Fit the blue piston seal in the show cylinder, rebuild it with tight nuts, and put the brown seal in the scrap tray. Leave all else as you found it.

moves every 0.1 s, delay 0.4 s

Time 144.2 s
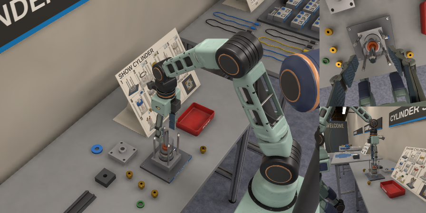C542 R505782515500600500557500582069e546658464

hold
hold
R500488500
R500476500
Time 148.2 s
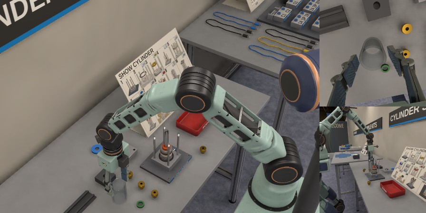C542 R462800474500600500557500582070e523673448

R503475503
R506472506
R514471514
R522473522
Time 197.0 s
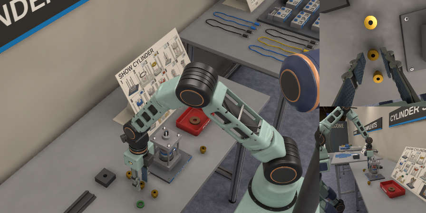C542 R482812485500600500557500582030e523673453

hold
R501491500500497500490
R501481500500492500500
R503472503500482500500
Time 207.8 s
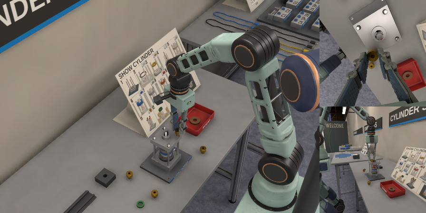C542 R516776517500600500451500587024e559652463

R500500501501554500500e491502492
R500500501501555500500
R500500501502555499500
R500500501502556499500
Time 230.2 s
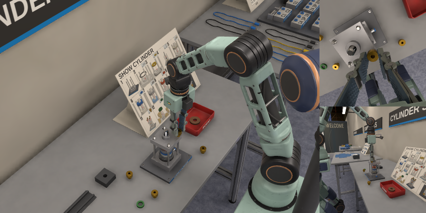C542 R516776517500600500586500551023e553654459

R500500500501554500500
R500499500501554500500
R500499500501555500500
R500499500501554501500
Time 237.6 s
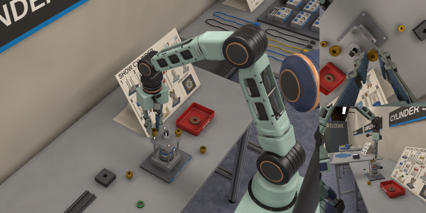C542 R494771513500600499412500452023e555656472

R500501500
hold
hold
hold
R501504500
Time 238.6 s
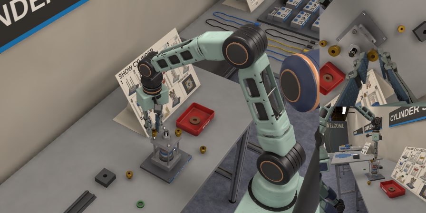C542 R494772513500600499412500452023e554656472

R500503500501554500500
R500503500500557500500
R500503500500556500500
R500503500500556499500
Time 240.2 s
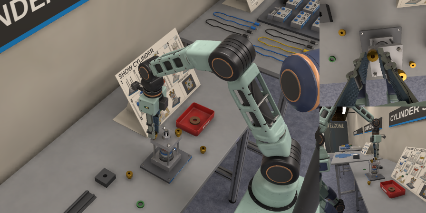C542 R494775513499600500552500585023e545658461

R500503499501555500500
R500502499500556500500e486507486
R500502499500555500500
R500502498501556500500
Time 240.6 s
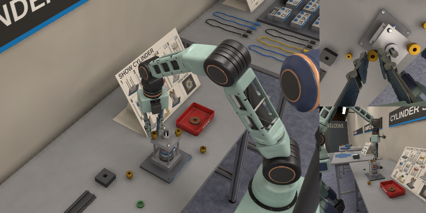C542 R494775513500600500598500518023e541659457

R500502498501556500500
R500502498501556500500
R500502498501556500500
R500502498501552500500
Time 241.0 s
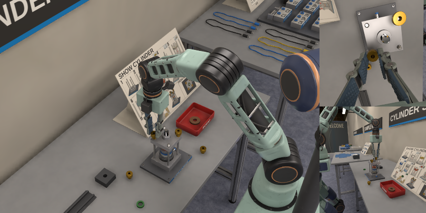C542 R494775513500600500574500432023e535662450

R499502498501533500500
R499502498501512500500
hold
hold
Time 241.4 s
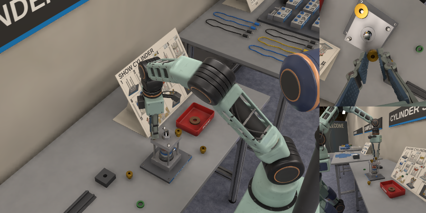C542 R494776513500600500510500401023e531665446

R500502498500500500510
R500502498500496500508
R500502499499477500500
R500500502499457500500
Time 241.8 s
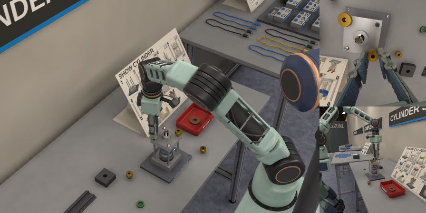C542 R494776513500600500481500402023e529667443

R500499503500448500500e511492512
R500500500500445500500
R500500499499445500500
R500499500499446500500
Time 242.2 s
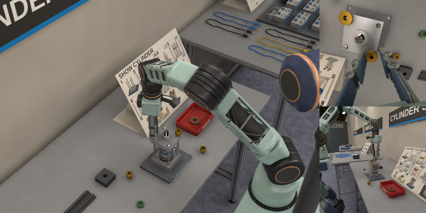C542 R494776513501600500496500400031e530666445

R500500501499445500500
R500500500499446499500
R500500500499446500500
R500500500499446500500
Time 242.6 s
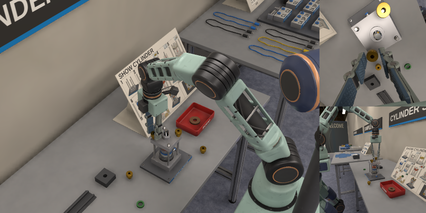C542 R494776513500600500570500428031e535662450

R500500500500446500500e507497508
R499500500500445500500
R500500499499445500500
R501500500499445500500
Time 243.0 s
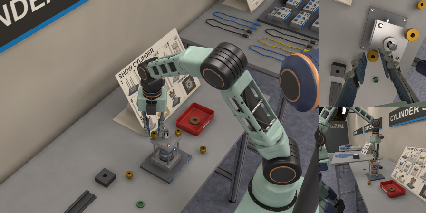C542 R494776513500600500600500503031e540660456

R500500500499445500500
R500500500499445500500
R500500500500446500500
R500500500500445500500
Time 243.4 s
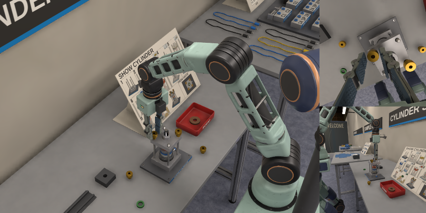C542 R494776513500600500566500576031e544658460

R500499500499445500500e504500506
R500499500499445500500
R500500500499444500500
R500500500500446500500
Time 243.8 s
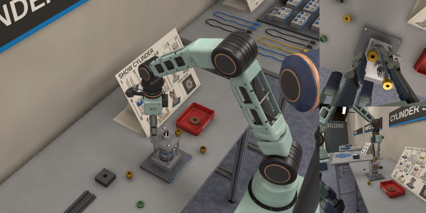C542 R494776513500600500478499597031e548657466

R500500500500445500500
R500500500499445500500
R500500500499444500500
R500500500499448501500
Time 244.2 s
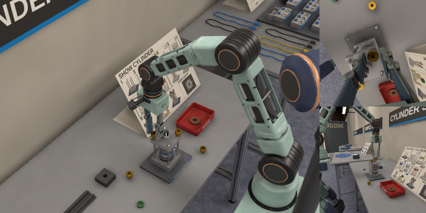C542 R494775513500600500413500549031e550657469

R500499500500468501500
R500500501500488500485
hold
R500500500500505500500
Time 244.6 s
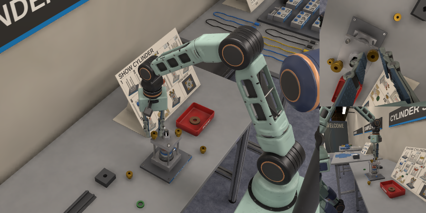C542 R494775513500600500402500479031e553657472

R500500500500524500500
R500500500501544500500
R500500500501553500500
R500500500501555500490
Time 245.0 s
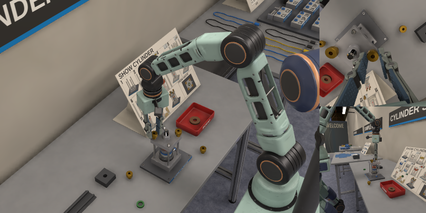C542 R494775513500600500413500452024e554657474

R500500500500555500500
R500500500500555500500e492500489
R500500500501555499500
R500500500501554499500
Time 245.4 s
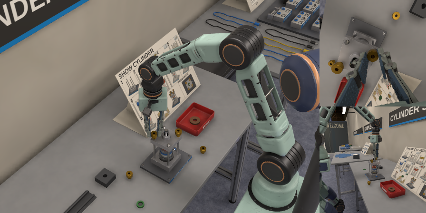C542 R494775513500600500400500505024e552657471

R500500500501554500500
R500500500501554500500
R500500500501556500500
R500500500501555500500
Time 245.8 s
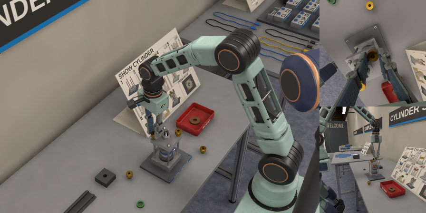C542 R494775513500600500437500578024e549657467

R500500500501554500500
R500500500501555500500
R500500500502556500500
R500500500502554499500
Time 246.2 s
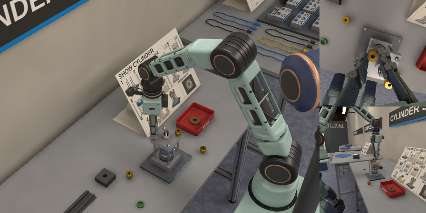C542 R494776513500600500515500599024e546658463

R500500500501554499500e488505486
R500500500501555500500
R500500500501556500500
R500500500501555500500
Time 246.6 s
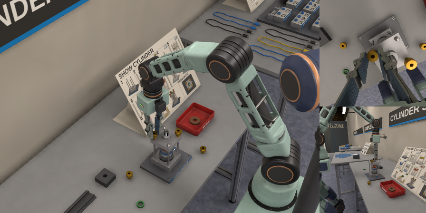C542 R494776513499600500583501556024e543658459

R500500500501555500500
R500500500501555500500
R500500500501554500500
R500500500501555500500
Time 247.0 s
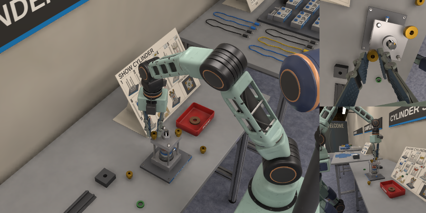C542 R494776513500600500594500466024e538661453

R500500500501555500500e485511483
R500499500501551500500
R500499500502531500500
R500499500501511500500
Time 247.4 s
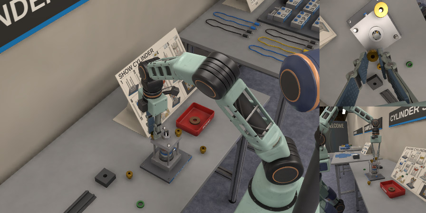C542 R494776513500600499548499412024e534663449

hold
hold
R500499500501500500510
R500499500501496500507
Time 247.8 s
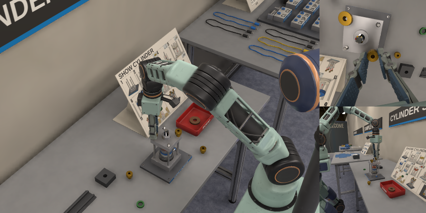C542 R494776513500600499481499402024e528667444

R500500500500477500500
R501501500499456499500
R500500500499447499500
R500500500500445500500
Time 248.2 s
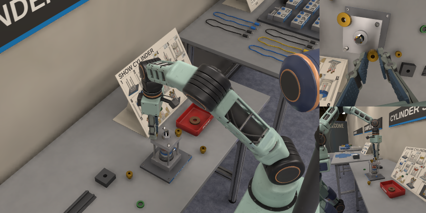C542 R494776513500600500483500402030e529667443

R500500500500446500500
R500500500499446499500
R500500500499446500500e509495511
R500500500499446500500
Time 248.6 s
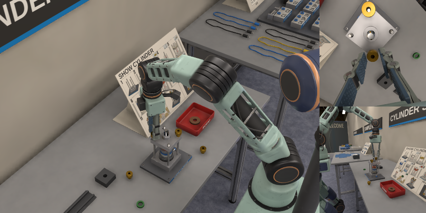C542 R494776513500600500554500416031e534663449

R500500499499446500500
R500500500499445500500
R500500500499445500500
R500499500499445500500
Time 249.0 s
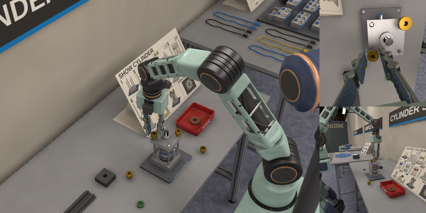C542 R494776513500600500598500482031e539660454

R500500500500445500500
R500500500500446500500
R500500500499445500500
R500500501499445500500
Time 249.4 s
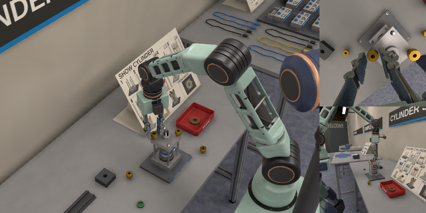C542 R494776513500600500579500561031e543658460

R500500500500446500500e504499506
R500500500500445500500
R500500499499444500500
R500500500499446500500
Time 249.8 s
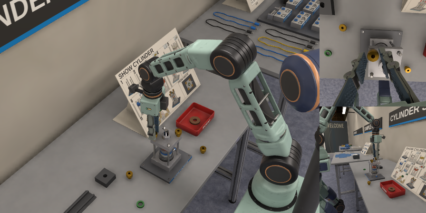C542 R494776513500600500509500600031e547657464

R500500500500446500500
R500500500500445500500
R500500500499445500500
R500500500499446500500
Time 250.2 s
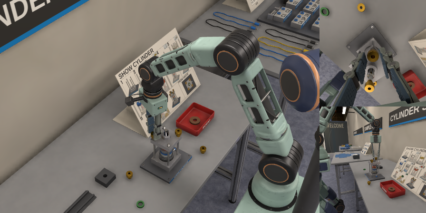C542 R494776513500600500440500580031e549657466

R500500500500446500500
R500499500500449500500e505500505
R500499500499468500500
R500500500499488501485
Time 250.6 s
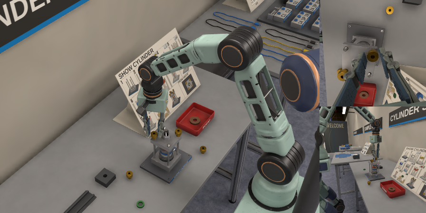C542 R494776513500600500401500510031e551657471

hold
R500500500500505500500
R500500500501524500500
R500500500501544500500
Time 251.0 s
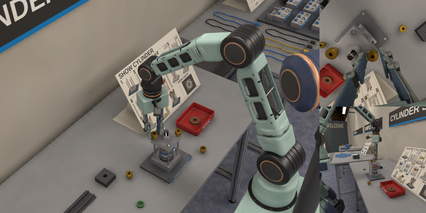C542 R494776513500600500412500452028e554657473

R500500500500553499500
R500500500500555499500
R500500500501555500500
R500500500501554499500
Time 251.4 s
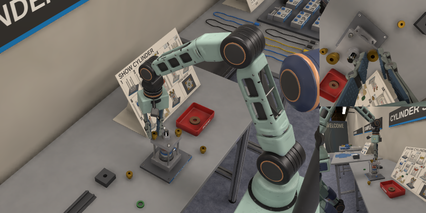C542 R494776513499600500401500484024e553657472

R500500500500555499500
R500500500501555500500
R500500500501555500500e491501488
R500500500501554500500
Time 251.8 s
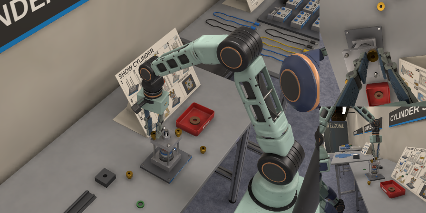C542 R494776513500600500422500563024e550657468

R500500500501555500500
R500500500501554500500
R500500500501554500500
R500500500501555500500
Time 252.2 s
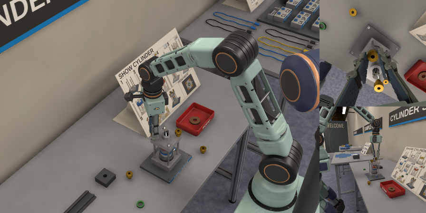C542 R494776513500600500484500599024e548657465

R500500500501555500500
R500500500501556499500
R500500500501556499500
R500500500501555500500
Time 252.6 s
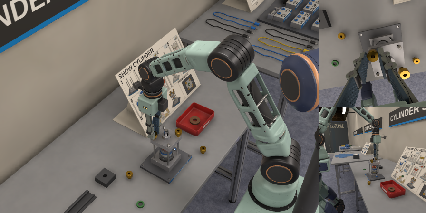C542 R494776513499600500569501572024e544658460

R500500500501554500500e488505485
R500500500501554500500
R500500500501554500500
R500500500501555500500
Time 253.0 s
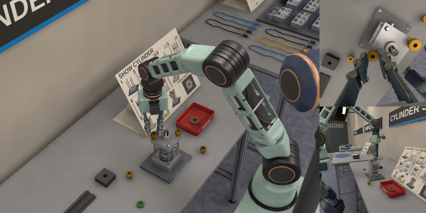C542 R494776513500600500600500507024e541659457

R500500500501556500500
R500500500501555500500
R500500500502554500500
R500500500502551500500
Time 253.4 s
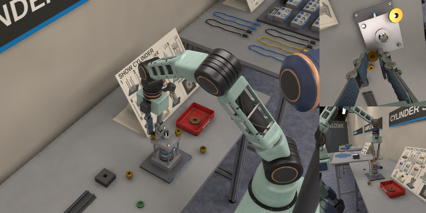C542 R494776513500600499565499424024e535662450

R500500500501532500500
R500500500501511500500
hold
hold
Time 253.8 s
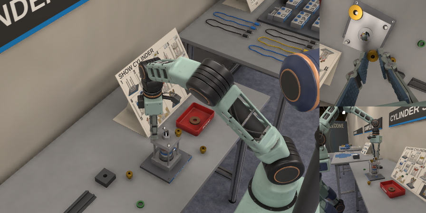C542 R494776513500600499499499400024e531665446

R500500500501500500510
R500500500501496500507
R500500500500477499500
R500500500499456499500e509494509
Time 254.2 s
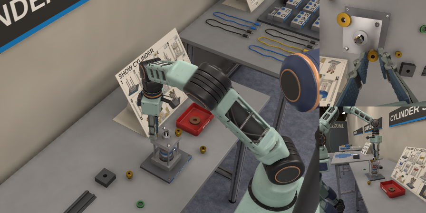C542 R494776513500600499480499402024e529667444

R500499501499446500500
R500500500500445500500
R500500500500445500500
R500500500499446499500
